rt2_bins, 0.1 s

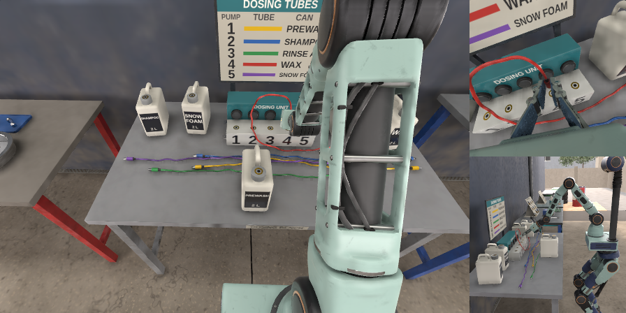R 671 -55 918, 81 -8 -58, -10 -99 0, 13. Base. Camera -2 137 1450, 66 2 -75, 3 -100 0

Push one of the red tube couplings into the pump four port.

0 128 128 128 128 128 128 255 128 128 128
